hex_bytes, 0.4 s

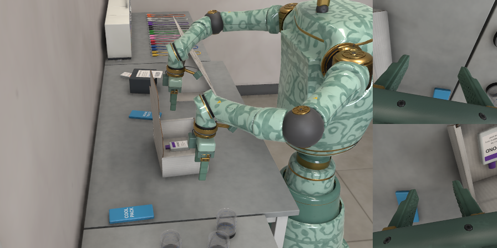R -47 737 1384, -8 100 -1, 5 0 -100, 56. L 46 741 987, -8 100 0, 11 1 -99, 80. Base. Camera 856, 0 51 86, 100 -1 0

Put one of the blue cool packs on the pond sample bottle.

58A3FA90982A7239A92FD800800800800800800462800800800
